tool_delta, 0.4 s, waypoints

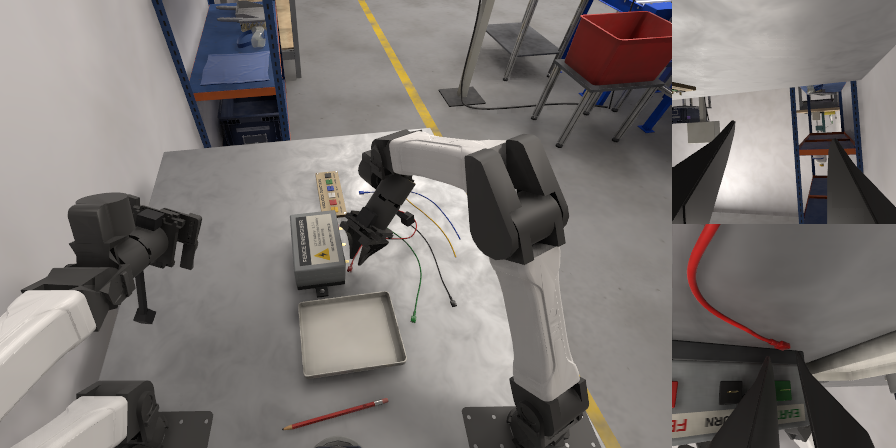R 42 602 425, -51 73 -45, 71 7 -70, 20. L -306 516 404, 5 47 88, -95 -24 18, 75. Camera 629, -1 76 65, 100 1 0

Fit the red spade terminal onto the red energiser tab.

R500498515498499499500
